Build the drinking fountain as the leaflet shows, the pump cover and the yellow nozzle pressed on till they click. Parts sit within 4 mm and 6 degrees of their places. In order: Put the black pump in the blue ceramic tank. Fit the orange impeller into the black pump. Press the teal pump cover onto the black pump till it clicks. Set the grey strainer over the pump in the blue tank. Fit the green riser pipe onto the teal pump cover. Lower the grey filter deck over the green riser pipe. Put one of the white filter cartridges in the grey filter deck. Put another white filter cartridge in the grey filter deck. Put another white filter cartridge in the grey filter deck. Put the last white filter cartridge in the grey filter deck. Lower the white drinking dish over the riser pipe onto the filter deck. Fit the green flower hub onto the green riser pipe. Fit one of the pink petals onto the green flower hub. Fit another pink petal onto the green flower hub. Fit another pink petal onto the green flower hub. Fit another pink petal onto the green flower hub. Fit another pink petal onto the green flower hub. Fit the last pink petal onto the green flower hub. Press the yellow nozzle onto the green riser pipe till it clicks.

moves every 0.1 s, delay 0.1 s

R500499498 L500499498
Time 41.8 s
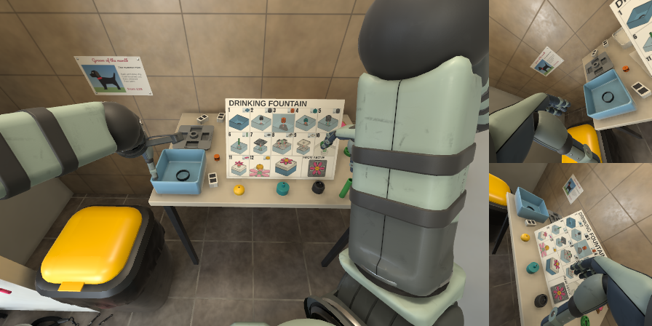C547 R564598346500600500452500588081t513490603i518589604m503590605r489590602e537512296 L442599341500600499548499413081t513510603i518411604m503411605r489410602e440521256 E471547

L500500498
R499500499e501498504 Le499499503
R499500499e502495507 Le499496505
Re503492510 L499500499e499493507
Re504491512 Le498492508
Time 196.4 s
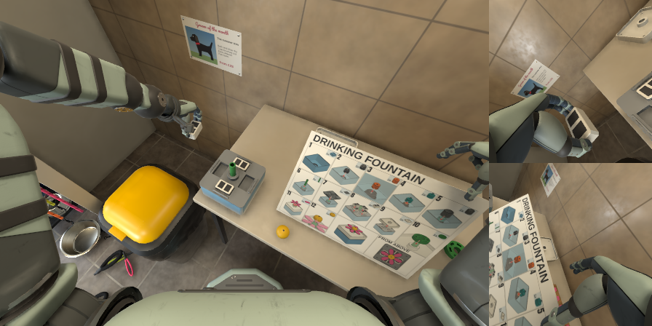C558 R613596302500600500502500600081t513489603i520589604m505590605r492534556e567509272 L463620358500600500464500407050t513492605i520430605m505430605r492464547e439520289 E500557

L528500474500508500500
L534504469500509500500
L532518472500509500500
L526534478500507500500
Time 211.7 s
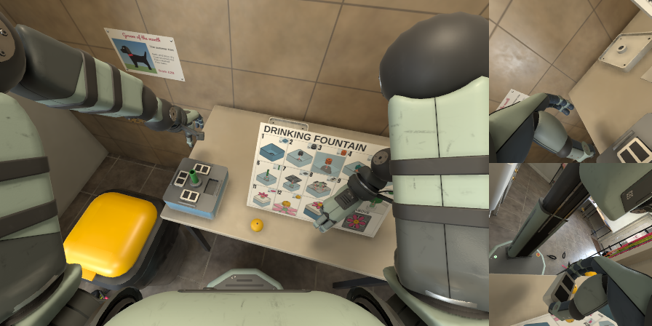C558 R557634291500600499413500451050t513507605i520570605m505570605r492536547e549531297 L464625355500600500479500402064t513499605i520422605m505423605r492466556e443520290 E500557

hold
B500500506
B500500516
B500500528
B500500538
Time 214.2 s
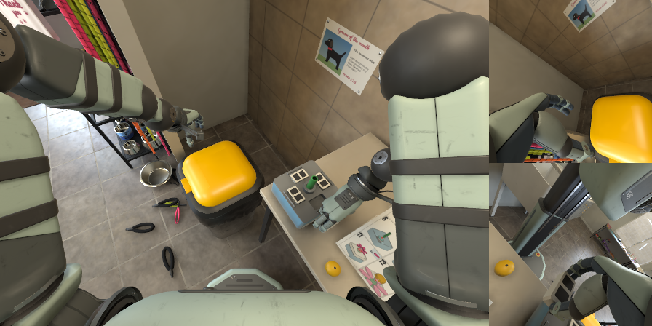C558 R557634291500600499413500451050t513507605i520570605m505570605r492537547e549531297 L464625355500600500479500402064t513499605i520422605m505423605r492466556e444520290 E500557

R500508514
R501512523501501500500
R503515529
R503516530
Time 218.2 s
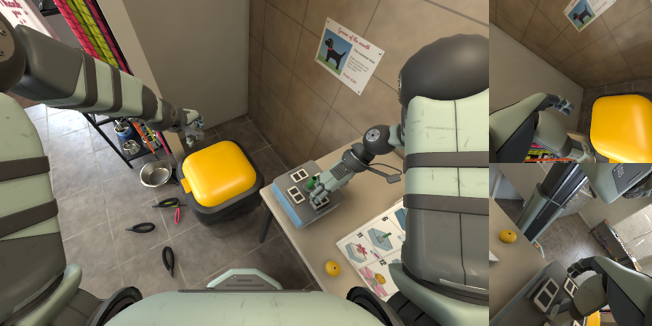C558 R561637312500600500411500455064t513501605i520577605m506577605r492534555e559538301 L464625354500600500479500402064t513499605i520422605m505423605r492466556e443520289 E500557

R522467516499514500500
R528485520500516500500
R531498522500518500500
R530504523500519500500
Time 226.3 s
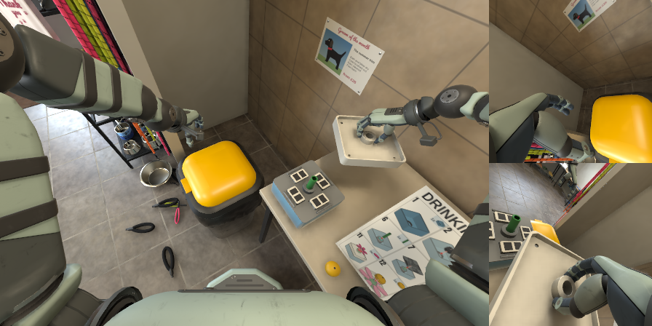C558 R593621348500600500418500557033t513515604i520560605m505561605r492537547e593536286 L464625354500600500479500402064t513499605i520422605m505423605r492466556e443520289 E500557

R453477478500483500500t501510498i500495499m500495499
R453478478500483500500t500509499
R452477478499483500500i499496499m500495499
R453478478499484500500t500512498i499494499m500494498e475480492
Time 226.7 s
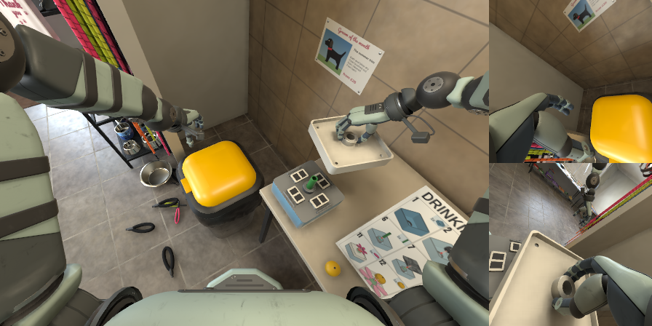C558 R572611339500600500406500533034t513514605i520561605m505561606r492537547e580524285 L464625355500600500479500402064t513499605i520422605m505423605r492466556e443520289 E500557

R453481478500484500500t501515498i499494499m500493498e476483492
R455495478500484500500t501516497i499493499
R459512480500485500500
R474529488500490500500t501514498
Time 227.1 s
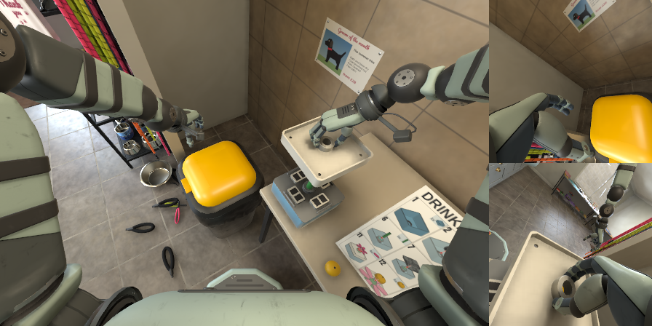C558 R552607331500600500400500510033t512515605i520561606m505561606r492537547e568516282 L464625355500600500479500402064t513499605i520422605m505423605r492466556e444520290 E500557

R488540495t501512498i499494499m500494498
R497536498500499501500t501511498
R500525498t501510499i500495499m500495499
R501512498t501509499i500496499
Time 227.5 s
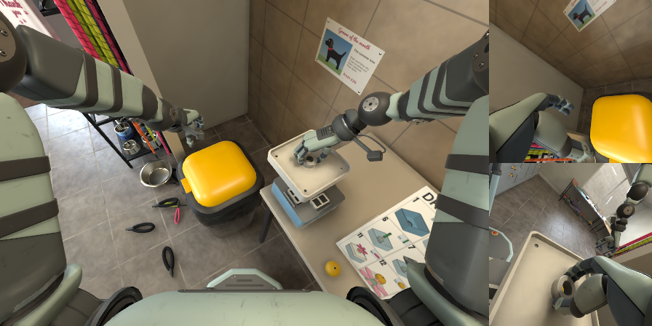C558 R547623329500600500400500503034t512515605i520561606m505561606r492537547e564523289 L464625354500600500479500402064t513499605i520422605m505423605r492466556e443520289 E500557

Rm500496499
hold
Rt500509498r500499500
R501499498t500510498m500495498
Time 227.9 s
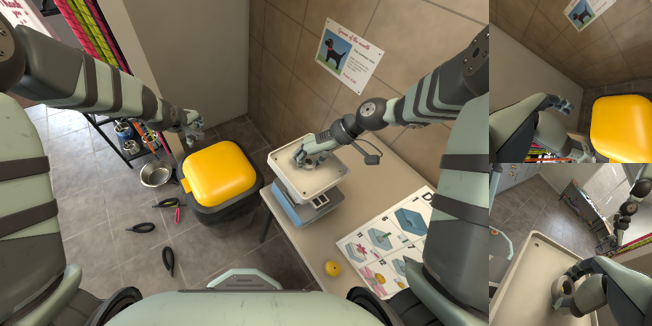C558 R547625329500600500400500503034t513514605i520561605m505561606r492537547e564525292 L464625355500600500479500402064t513499605i520422605m505423605r492466556e444520290 E500557

R507500493501501500500i499495499
R513502487502502500500t501513498i499494499m500493498
R515504485502502499500t502518496i499491498m500491497
R513506487t502520496i499490498m500490497r500501500
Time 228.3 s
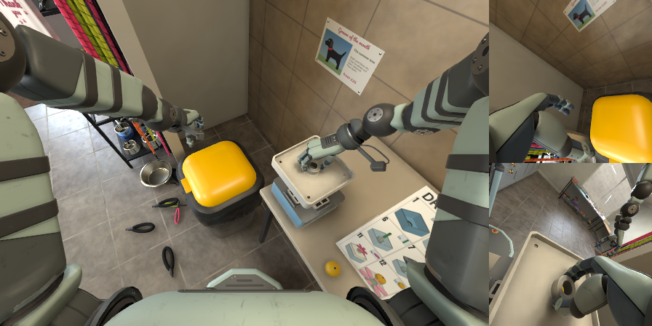C558 R551626325500600502400500505034t512515605i520561605m505561605r492536547e565524290 L464625354500600500479500402064t513499605i520422605m505423605r492466556e443520289 E500557

R507508493
R502510497500501500500t501519496i499491498m500491497
R500510499t501517496i499492498m500492497
R499508499t501515497i499493498m500493498
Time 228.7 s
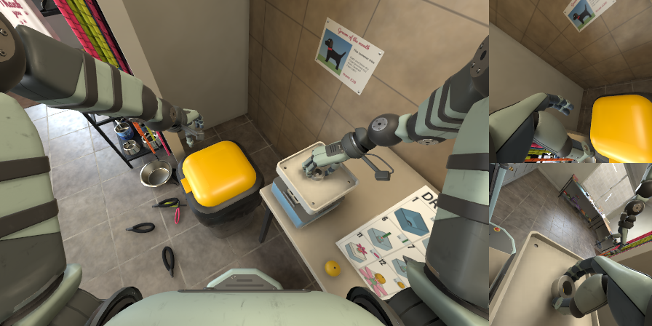C558 R554630323500600503400500506033t513515605i520560605m505561605r492537547e566525291 L464625355500600500479500402064t513499605i520422605m505423605r492466556e443520289 E500557

R499504499t501513498
Ri499494499m500494498
Rt501515497i499493499m500493498
Rt501517497m500492498
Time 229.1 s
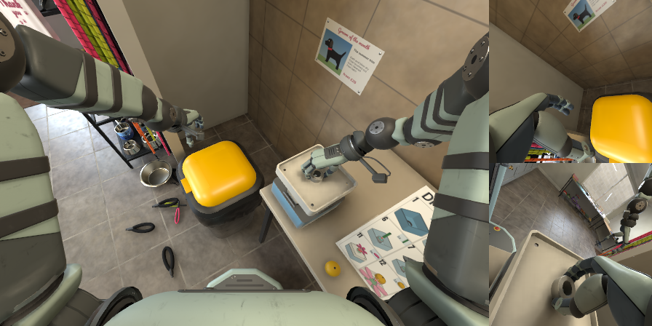C558 R554632323501600503400500506034t513515605i520560605m506561605r492537547e567527293 L464625354500600500479500402064t513499605i520422605m505423605r492466556e443520289 E500557

hold
R500499499t501516497
Rt501514498m500493498
R500500499500501500500t501512498i499494499m500494498
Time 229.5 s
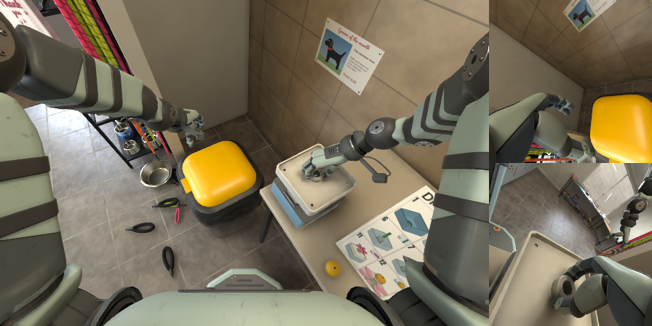C558 R554632323501600503400500506033t513515605i520561605m506561606r492537547e567527293 L464625355500600500479500402064t513499605i520422605m505423605r492466556e443520289 E500557

Rt501511498
R499501499t501510498i499495499m500495498
R499503499t501509499
R500504499t501511499
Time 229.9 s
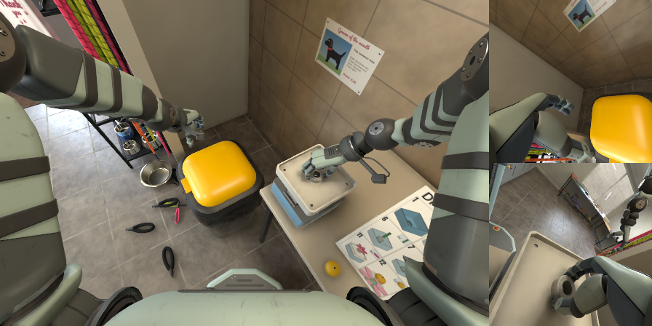C558 R554633323501600502400500507034t513515605i520561605m506561605r492537547e567527293 L464625355500600500479500402064t513499605i520422605m505423605r492466556e443520289 E500557

R500504499t501515497i499493498m499493498
R499504499t501518496i499492498m499492498
R499503498t501517496
R500501498t501516497
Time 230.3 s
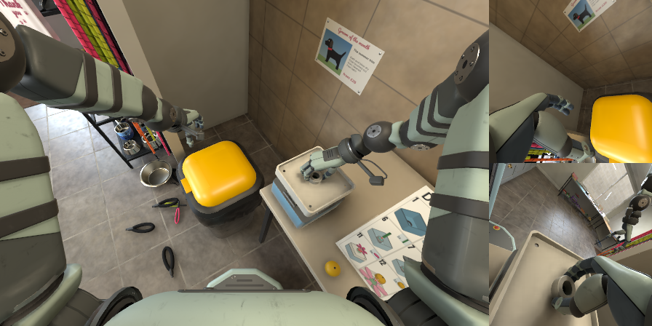C558 R554635323501600502400500507033t513515605i520561605m505561605r492537547e567529294 L464625355500600500479500402064t513499605i520422605m505423605r492466556e443520289 E500557

Rt501515497
R499499499
hold
R499500499
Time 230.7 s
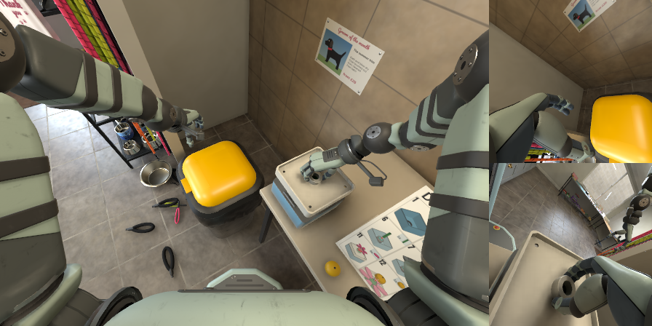C558 R554635323501600502400500507033t513515605i520561605m505561605r492537547e567529294 L464625355500600500479500402064t513499605i520422605m505423605r492466556e443520289 E500557

R500507499t501514497i499493499m500493498
R500515499
R500518499
R500517499500499500500
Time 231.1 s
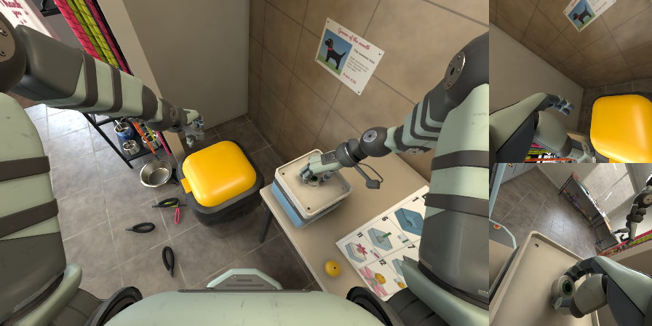C558 R554640323501600502400500507033t513515605i520561605m505561605r492537547e568532296 L464625355500600500479500402064t513499605i520422605m505423605r492466556e443520290 E500557

R499512499
R499507498
R500505498
R500504499
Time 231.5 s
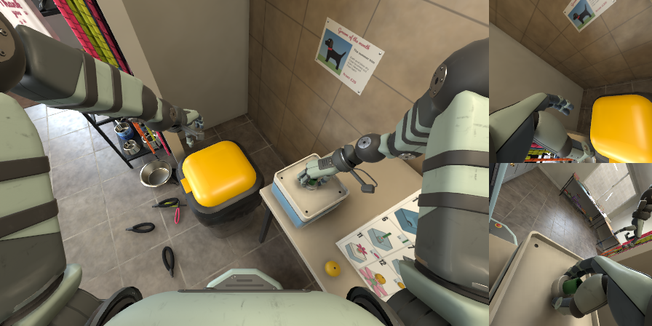C558 R554646323501600502400500506033t513515604i520561605m505561605r492537547e569537299 L464625354500600500479500402064t513499605i520422605m505423605r492466556e443520289 E500557

R499502499
hold
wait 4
R501500498
hold
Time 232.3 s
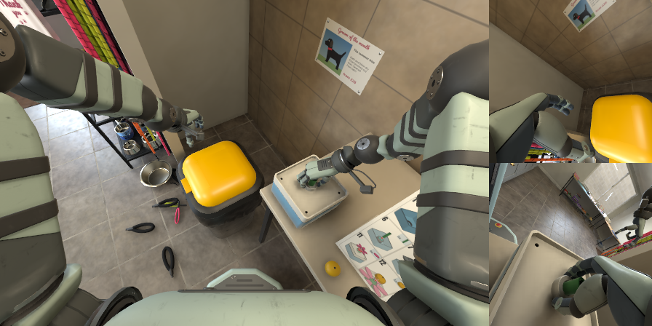C558 R554647323500600502400500506033t513515604i520561605m505561605r492537547e569538299 L464625355500600500479500402064t513499605i520422605m505423605r492466556e443520289 E500557

hold
R500500499
Rt500515497i499492498
Rt500511498i499494498m500494498
Rt500504500i500498500m500498500
Rt501500500i500501500m500501500
Rt500499500
Ri500501500m500501500
Rt500499500i500501500m500501500
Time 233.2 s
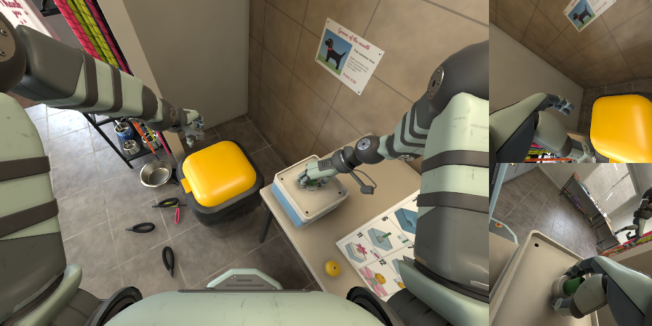C558 R554647323501600502400500506037t513513605i520562605m505562605r492537547e569538299 L464625355500600500479500402064t513499605i520422605m505423605r492466556e443520290 E500557

Rt500497500i500504500m500503500
Rt500494500i500508500m500508500r500499502
Rt500492500i500510500m500510500r500498505
Rt500490500i500511500m500511500r500498506
Rt500489500i500511500m500511500r500498505
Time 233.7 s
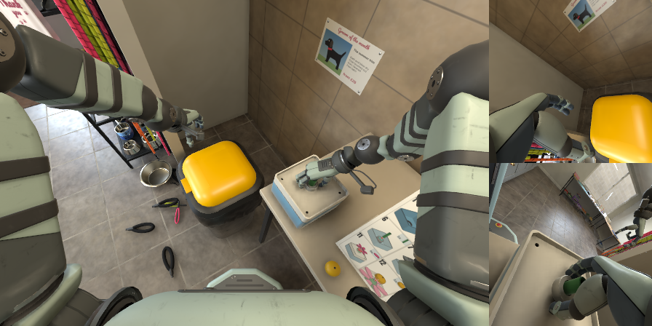C558 R554647323501600502400500506052t513507605i520571605m505571605r492535550e569538299 L464625355500600500479500402064t513499605i520422605m505423605r492466556e443520289 E500557

Rt500489500i500511500m500511500r500499504
Rt500493500
hold
hold
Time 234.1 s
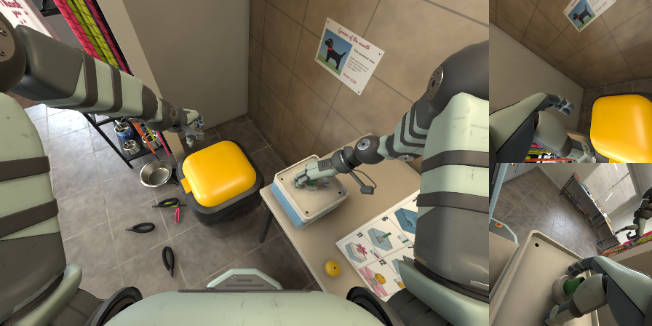C558 R554647323501600502400500506076t513495605i520583605m505583606r492534555e569538299 L464625355500600500479500402064t513499605i520422605m505423605r492466556e443520289 E500557

L500498499
R499498499
hold
R500497499 L499497499
R500490498499500500500 L500489498
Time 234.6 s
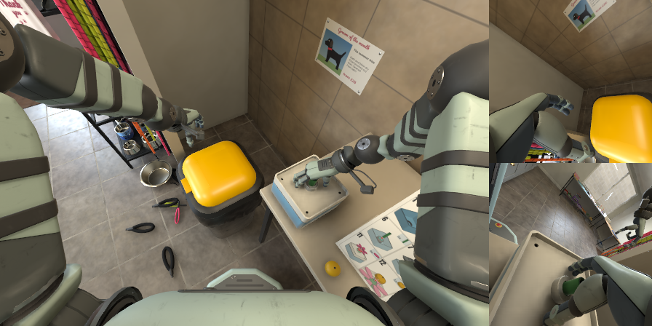C558 R554646323501600502400500506076t513495605i520583605m505583606r492534555e569538299 L464624355500600500479500402064t513499605i520422605m505423605r492466556e443520289 E500557

R500481498 L500479498
R500470498499500500500 L500468498
R502463501499501500500 L500459498
R510466513499505500500 L500457498
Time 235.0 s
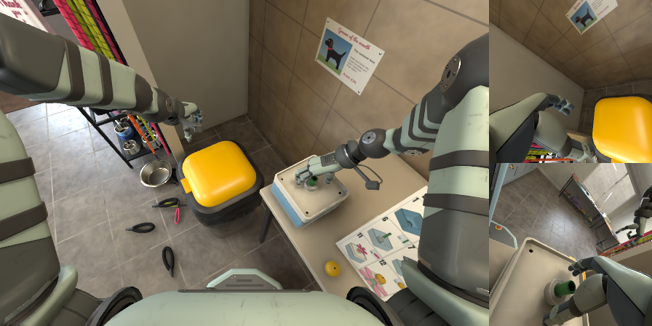C558 R554639322500600501400500506076t513495605i520583605m505583606r492534555e568532296 L464616354500600500479500402064t513499605i520422605m505423605r492466556e443515284 E500557

R520474526499510500500 L500459499
R526482535500513500500 L500468500
R528488536500514500500 L500478500
R525490533500513501500 L500488500
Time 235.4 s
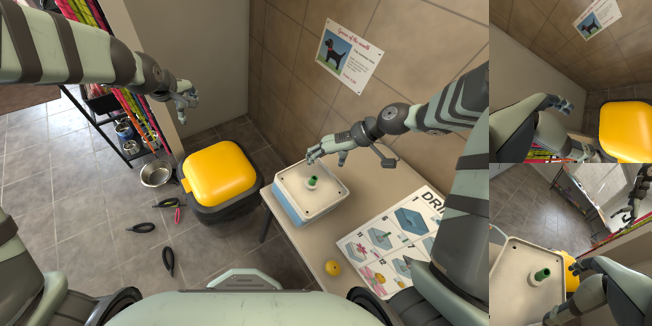C558 R562627333501600500402501519076t513495605i520583605m505583606r492534555e574528292 L464599355500600500479500402064t513499605i520422605m505423605r492466556e443508275 E500557

R521490528500512500500
R517492521500509500500 L499499498
R511494515501506500500
R505497507501504500500
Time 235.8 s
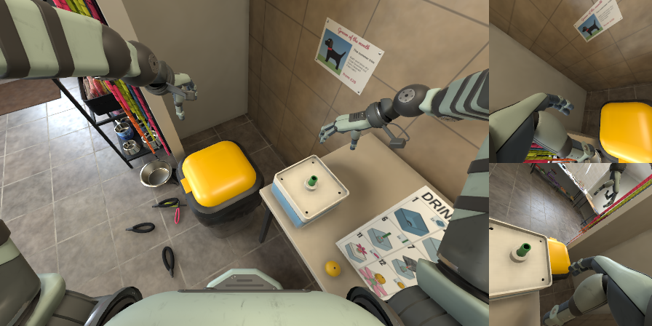C558 R572623345500600499407500536076t513495605i520583605m505583606r492534555e581532291 L464596355500600500479500402064t513499605i520422605m505423605r492466556e442507273 E500557

hold
R499499499
hold
hold
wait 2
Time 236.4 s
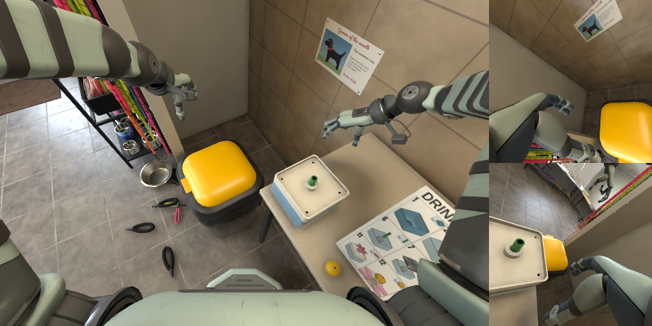C558 R574623348500600500408500539076t513495605i520583605m505583606r492534555e582532291 L464596355500600500479500402064t513499605i520422605m505423605r492466556e442507273 E500557

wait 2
B500500498
B500498492
B501497482
L501499498 B501495473
B501493464
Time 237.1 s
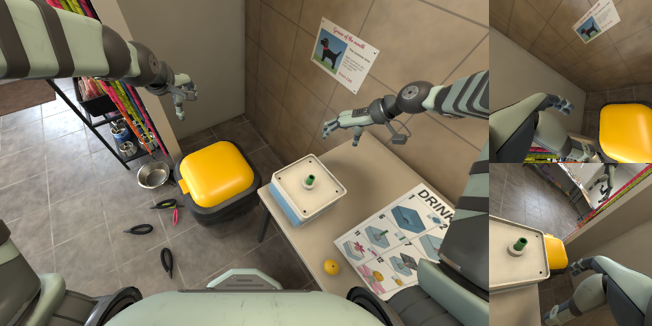C558 R574622348500600500408500539076t513495605i520583605m505583606r492534555e583532291 L465596355500600500479500402064t513499605i520422605m505423605r492466556e443507273 E500557

B502491456
B502490448
B502489441
B502488436
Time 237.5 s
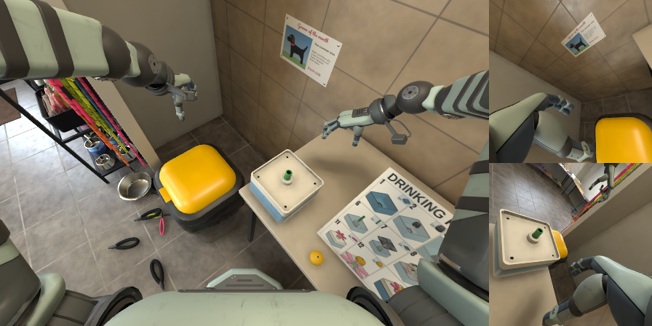C558 R574623348500600500408500539076t513495605i520583605m505583606r492534555e583532291 L465596354500600500479500402064t513499605i520422605m505423605r492466556e443507273 E500557

B502487430
B502486426
B502486423
B502485421
